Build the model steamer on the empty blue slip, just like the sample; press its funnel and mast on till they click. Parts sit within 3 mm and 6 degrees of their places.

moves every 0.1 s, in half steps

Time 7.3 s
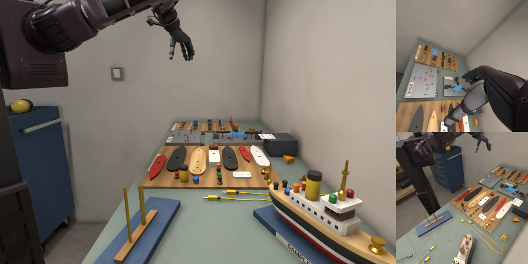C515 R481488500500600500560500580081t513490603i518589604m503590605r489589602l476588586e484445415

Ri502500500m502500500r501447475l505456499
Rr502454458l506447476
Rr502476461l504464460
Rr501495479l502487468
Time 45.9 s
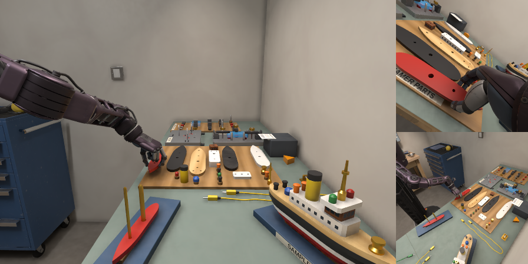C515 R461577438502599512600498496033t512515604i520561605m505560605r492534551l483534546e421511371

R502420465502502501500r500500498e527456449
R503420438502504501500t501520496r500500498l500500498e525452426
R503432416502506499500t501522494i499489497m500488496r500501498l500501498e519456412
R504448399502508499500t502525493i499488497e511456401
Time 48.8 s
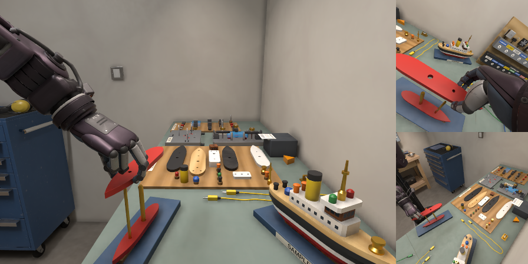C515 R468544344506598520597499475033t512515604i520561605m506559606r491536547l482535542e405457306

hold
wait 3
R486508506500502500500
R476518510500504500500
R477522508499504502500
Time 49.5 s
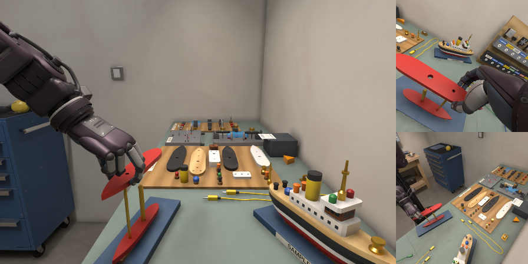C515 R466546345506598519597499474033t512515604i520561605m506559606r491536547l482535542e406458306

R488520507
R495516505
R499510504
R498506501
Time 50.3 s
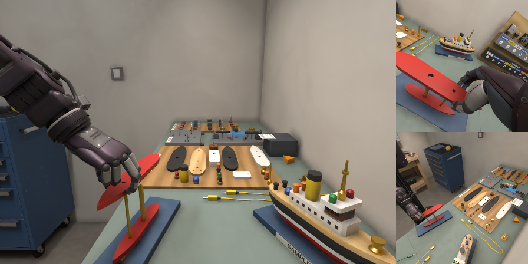C515 R464550345506598519596500473033t512515604i520561605m506559606r491536547l482535542e407460306

R502502501
R501502504
Rt503519496
R497500503
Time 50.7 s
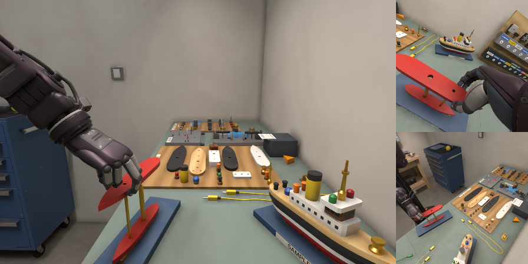C515 R464550345506598519596500473033t512515604i520561605m506559606r491536547l482535542e407461306

hold
R497498503
hold
hold
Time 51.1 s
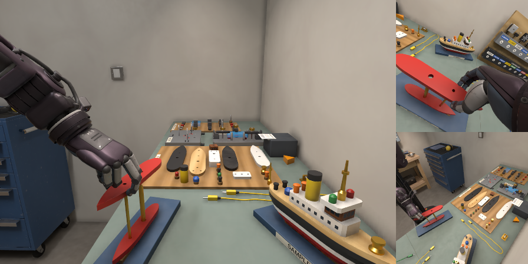C515 R464550345506598519596500473033t513515605i520561605m506559606r491536547l482535542e407461306

hold
R497502503498498499500
R499508504496496499500t502521495i498489497m499489496
R498512506489496501500t502524494i498488497m499488496
R498514506482498503500t502526493i499487497m499487495
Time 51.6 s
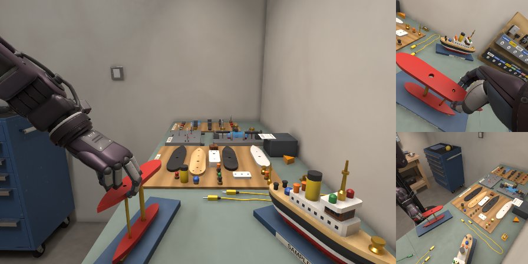C515 R464552345505599516597499475033t513515604i519561605m505559605r491536547l482535542e408462307

R498520506484500504500
R498528506489500503500
R499534504
R499540504
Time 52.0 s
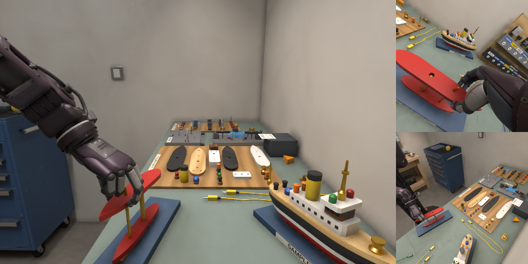C515 R464557345503600508597499475032t512515604i520561605m505559605r491536547l482535542e411466309

R499552504
R497562503
R497564503502500499500
R498558501504500499500
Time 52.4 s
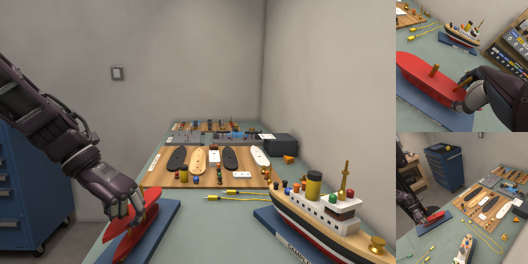C515 R464568345503600508597499475032t512515604i520561605m505559605r491536547l482535542e415473313

R498546501511500497500
R498534501516500496500
R498524501516500496500
R498520501511500497500
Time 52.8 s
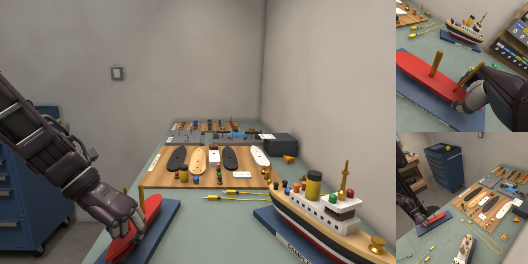C515 R464576345505598517597499475032t512515604i520561605m505559605r491536547l482535542e416477315

R498512501
hold
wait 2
Rt501513498i499493499m500493498
Rt499500500i500499500m500499500
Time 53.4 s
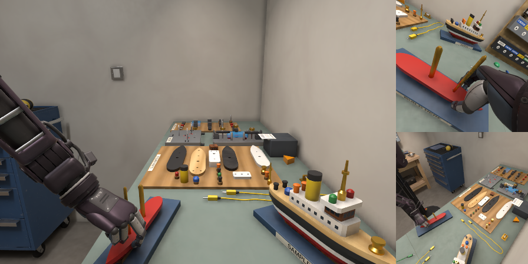C515 R464577345506598519597499475033t512515605i520561605m505559605r491536547l482535542e416478315

Rt500498500i500502500m500502500
Rt500496500i500504500m500504500
Rt501491500i500510500m500512500r500500501l500499501
Rt501489499i500514499m500517499r500498505l500498504
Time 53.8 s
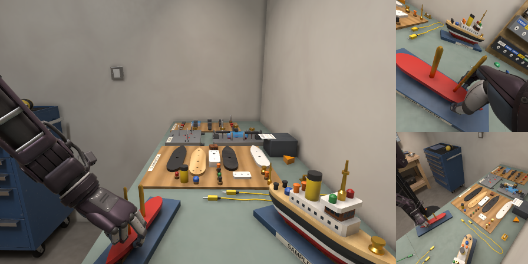C515 R464577346506598519597499475042t512510605i520566606m505565606r492536547l482535543e416478315

Rt501492500i500509500m500511500r500499504l500499503
Rt500497500r500498504l501498503
Rm501499500r500500504l501499504
Rt500501500
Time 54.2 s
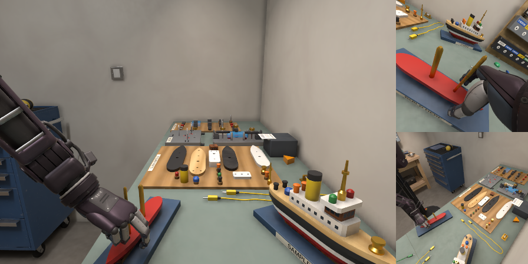C515 R464578345506598519597499475060t512503605i520575605m505576605r492534552l482533547e416478315

R499492502r500501503
R499478502r500500502l500500501
R499464502l500500501
R498452499
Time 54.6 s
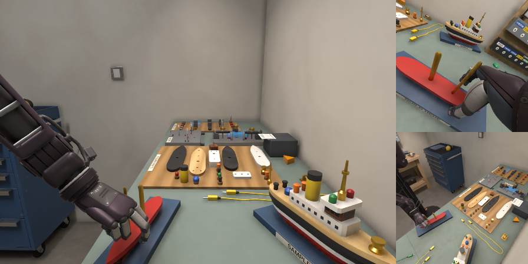C515 R464574345506598519597499475059t512504604i520575606m506575605r492534555l482532550e415475314

R500438506500498500500
R506422516
R516418538498496499500
R527432560498494501500
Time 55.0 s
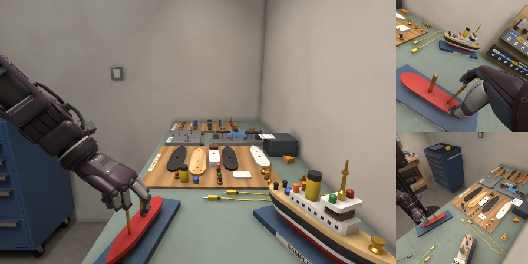C515 R466560348506598519597498476059t512504604i520575606m506575605r492534556l482532550e412467311

R534458578498492501500
R539484584496492501500
R540500588496490499500
R540508586496490499500
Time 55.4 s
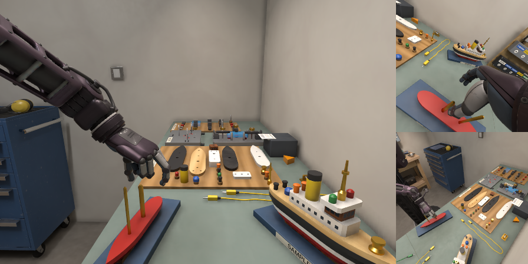C515 R473555364504599516598499482059t512504604i520575606m506575605r492534556l482532550e416473315

R540510588496492499500
R540510586496492501500
R538508586496492499500e528552564
R540508588496490499500
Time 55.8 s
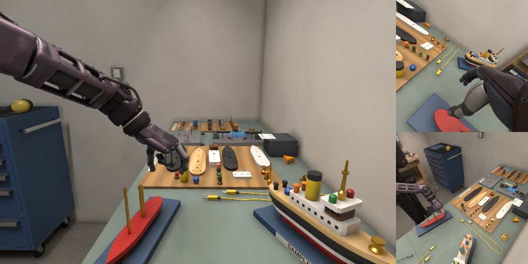C515 R481557381503599514599499488059t512504604i520575606m506575605r492534556l482532550e422485326

R540508586494492498500
R537510583496492499500
R531506573496492499500
R524504557
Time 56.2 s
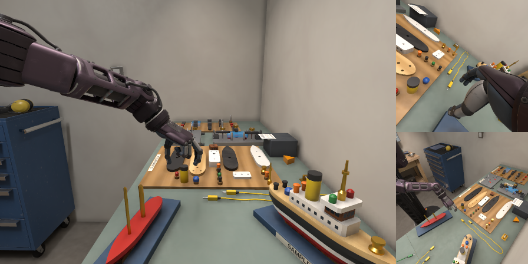C515 R489559397502599511600499494059t512504604i520575606m506575605r492534556l482532550e426494342

R515502535498496499500
hold
hold
hold
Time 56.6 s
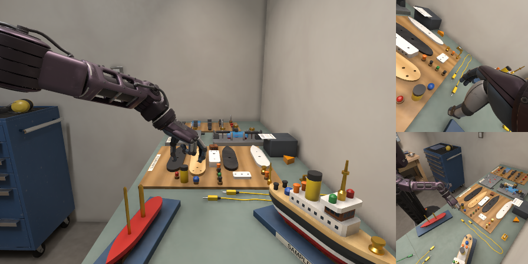C515 R492559402502599510600499496059t512504604i520575606m506575605r492534556l482532550e427496347

hold
hold
R496498499
R497498497
hold
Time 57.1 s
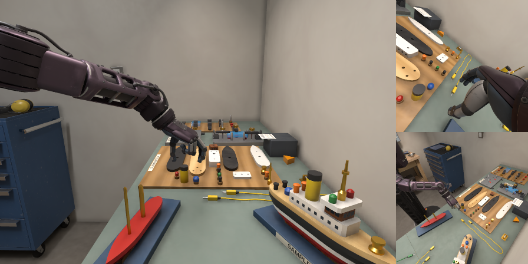C515 R491559402502599510600499496059t512504604i520575606m506575605r492534556l482532550e427496346

hold
hold
B502500500
B509499500
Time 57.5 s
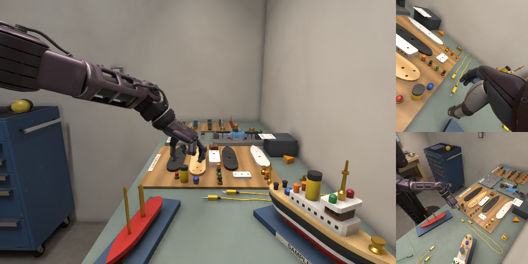C515 R492559402502599510600498496059t512504604i520575606m506575605r492534556l482532550e427496347

B518497500
B528495500
B536494501
B544493501
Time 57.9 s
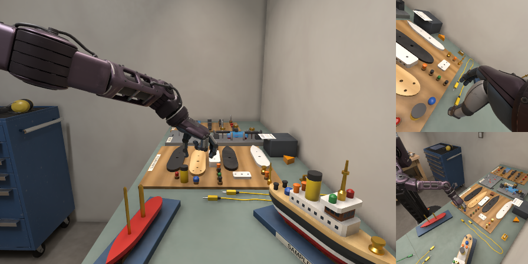C515 R501559411502599510600499496059t512504604i520575606m506575605r492534556l482532550e435496354

B550492501
B556491501
B559491501
B564490501
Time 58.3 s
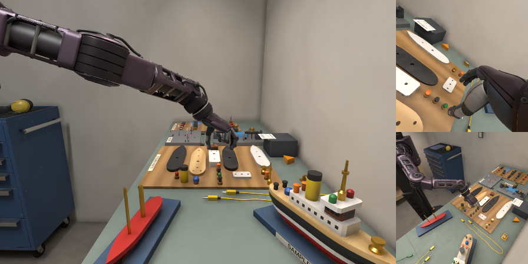C515 R519559429502599510600498496059t512504604i520575606m506575605r492534556l482532550e453496371

B565490501
B565490502
B563490502
B561490501
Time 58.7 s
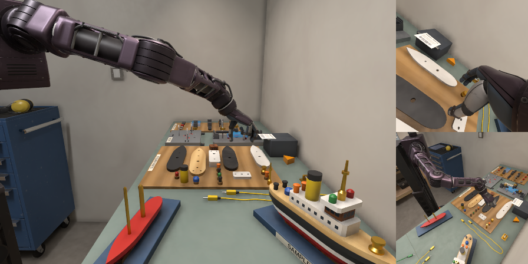C515 R540559450502599510600499497059t512504604i520575606m506575605r492534556l482532550e473496391

B556491500
B550492501
B544493501
B537494501
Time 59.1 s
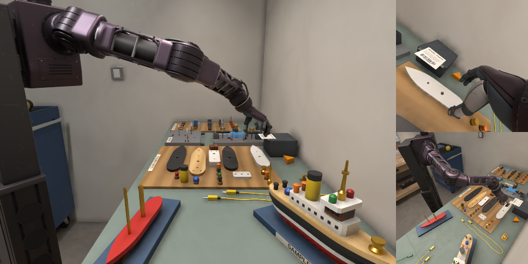C515 R556559465502599510600499497059t512504604i520575606m506575605r492534556l482532550e490495407

B529496500
B518497500
B509498500
hold
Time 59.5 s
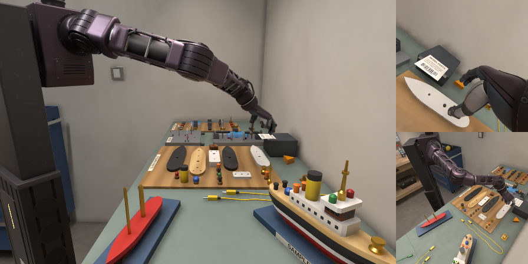C515 R561559470502599510600499497059t512504604i520575606m506575605r492534556l482532550e497495413

hold
hold
hold
hold
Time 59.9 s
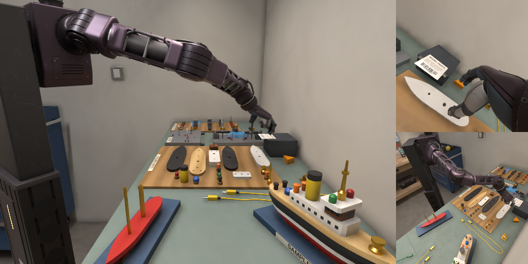C515 R561559470502599510600499497059t512504604i520575606m506575605r492534556l482532550e497496414

hold
hold
R496500499
R497512497
R497528495
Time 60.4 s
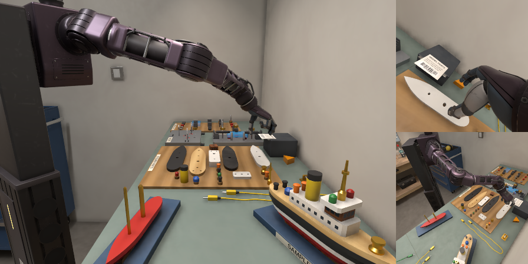C515 R561560469502599510600499497059t512504604i520575606m506575605r492534556l482532550e496496414

R497542491500502500500
R497548491
R495552488
R497550489
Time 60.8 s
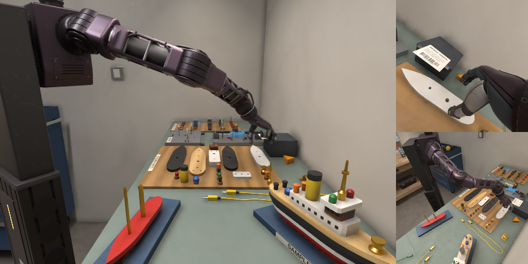C515 R560570467502599510600499496059t512504604i520575606m506575605r492534556l482532550e495500415

R497542491501502498500
R495532494
R497516497
R498504499
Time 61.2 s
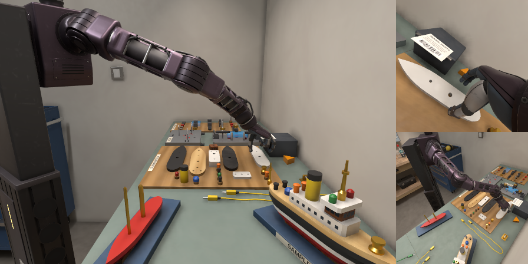C515 R560577466502599511600498495059t512504604i520575606m506575605r492534556l482532550e494504417

hold
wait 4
R498510499
R498520499
R498526499
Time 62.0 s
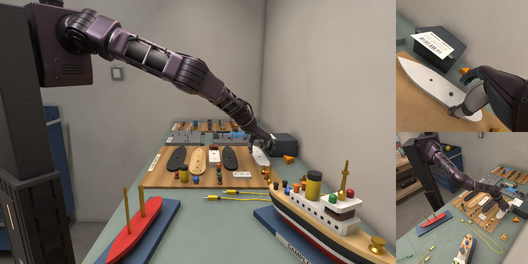C515 R560579466502599511600498495059t512504604i520575606m506575605r492534556l482532550e494505418

R498526499
R498522499
R498516501
R496508501
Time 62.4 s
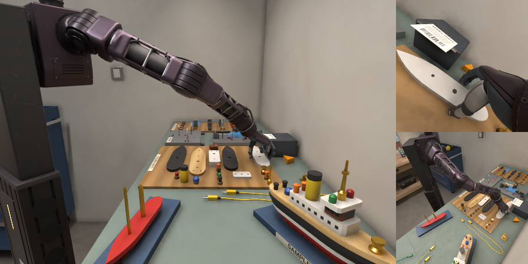C515 R560583466502599511600498495059t512504604i520575606m506575605r492534556l482532550e493508421

hold
R498500499
hold
hold
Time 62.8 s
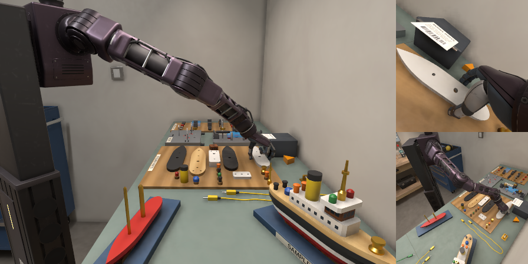C515 R560584466502599511600498495059t512504604i520575606m506575605r492534556l482532550e493508421

hold
Rt500505500i500496500m500495500
hold
Rt500505500i500496500m500495500
Rt500504500i500496500m500495500
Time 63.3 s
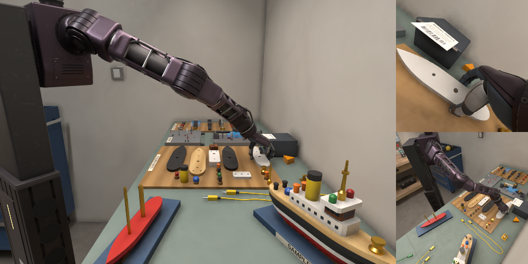C515 R560584466502599511600498495050t512508605i520571606m506570605r492534556l482532550e493508421

Rt500504500i500496500m500495500
Rt500499500i500495500m499500500
Rt500501500i500500499m500499500
Rt501512499i500496500m500494499r500500499l500500499
Rt502524496i499491499m500489497r500500497l501500498
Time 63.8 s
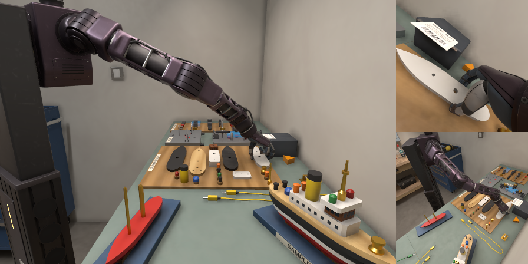C515 R561584466502599511600498495046t513510605i520569605m506569605r492534555l482532549e493508421

Rt502530493i499486498m499485496
R496488501t502527494l501500498
R496474501t502528493i499483498m499483496r500500498l501500498
R494462498500498500500i499484498r500500498
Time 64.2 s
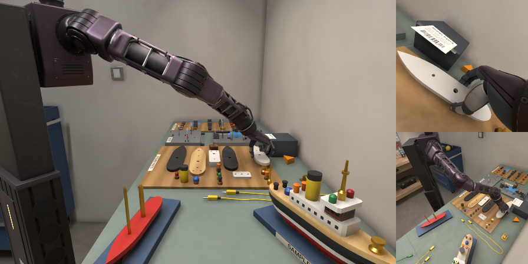C515 R560581466502599510600498495044t513511605i520568605m505568605r492534552l483532547e493507420

R491458495500496500500r500500498l500500498
R484460485500490500500t502529492r500500498l500500498
R470466474500482500500
R453470461500472500500m500485496r500500498l500501498
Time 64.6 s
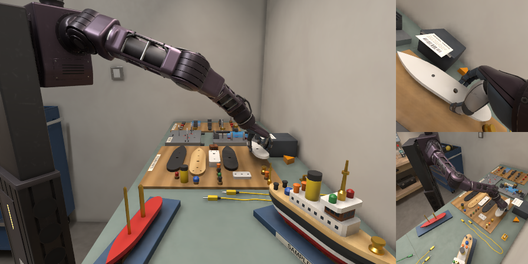C515 R556574462502599510600498504044t513511604i520568605m505568605r492534550l483533545e494501411

R439468451502466501500
R432466442501462502500
R428464439501458502500r500501499l500501499
R428464441500458500500
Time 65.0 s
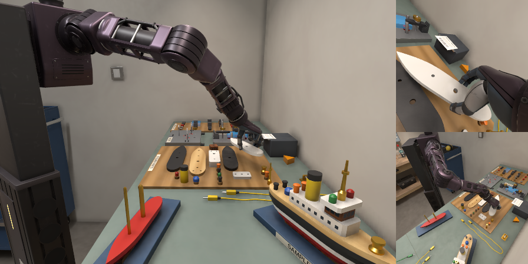C515 R543567451499599511595498531044t512511604i520568605m505568605r492534548l482534543e491489393

R429464444500458500500
R429464444501458502500
R430464442501458502500r499501499l500501500
R428464439501458502500
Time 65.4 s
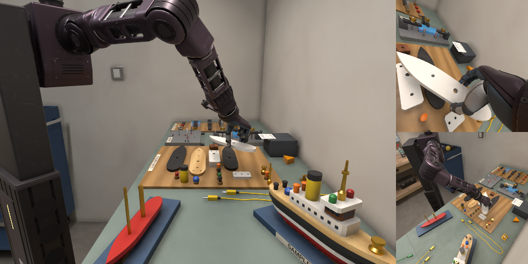C515 R530560440496599511583498556044t512511604i520568605m505568605r492535548l482535543e487473382

R428464441501458502500
R428464441499458502500
R428464441499458502500
R430466442499458502500
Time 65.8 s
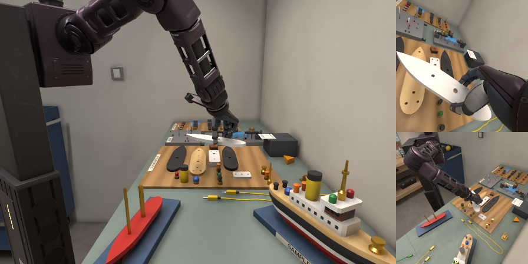C515 R516553428492599509564498577044t512511604i520568605m505568605r491535547l482535543e479460375

R432466442501460502500
R432466440501458502500
R430464442501458502500e465448490
R432466442500458500500
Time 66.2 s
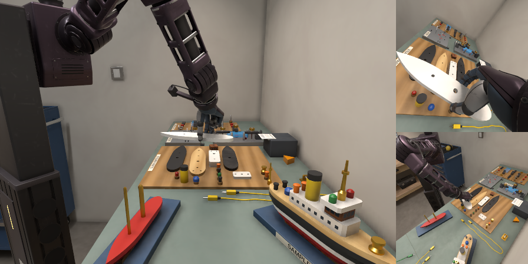C515 R502546416489599507540498592044t512511604i520568605m505568605r491535547l482535543e471450371

R437470446500458500500
R442474448499458502500
R448478451499458502500
R453484453499458502500
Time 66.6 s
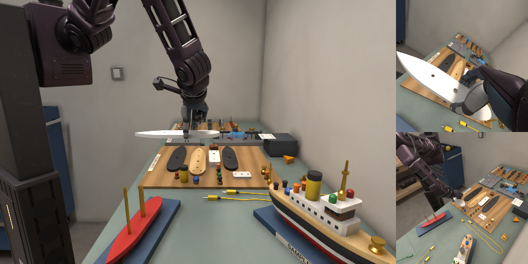C515 R491541406488599504512498599044t512511604i520568605m505568605r491535547l482535543e465442370

R459488457499458502500
R466492461499458502500
R470496462499458502500
R471498464499460502500
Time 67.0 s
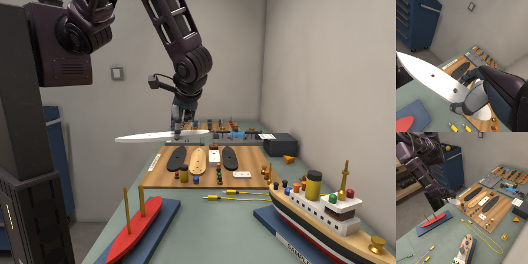C515 R484540397486599500484498599044t512511604i520568605m505568605r491535547l482535543e465440371

R473498465498460501500
R472500467498458501500
R474500467499458502500
R474500467499460502500
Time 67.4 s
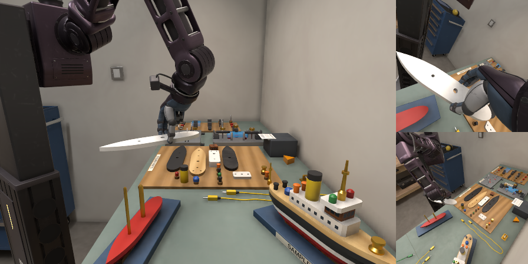C515 R479540390486599496457498590044t512511604i520568605m505568605r491535547l482535543e466440372

R475498465500460500500
R473498465498460499500
R473498465498460501500
R472500467498460501500e501498502
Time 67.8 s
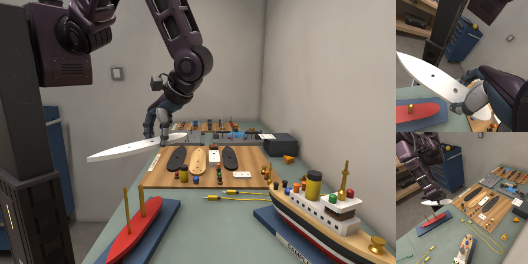C515 R474540382488599492433498575044t512511604i520568605m505568605r491535547l482535543e466439373

R472500467499458502500
R472498467500460500500
R473498465498460501500
R472498467498460501500
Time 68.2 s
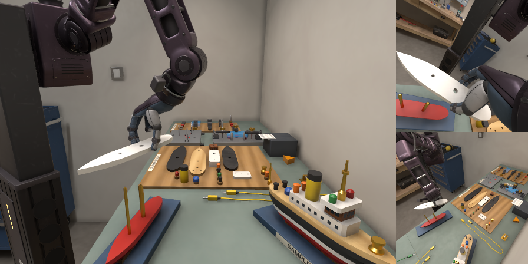C515 R468540374490599488415498553044t512511604i520568605m505568605r491535547l482535543e466438373

R472500467498458501500t503529493r500501499
R474500467500462500500
R477500472500466500500
R481506480498474499500
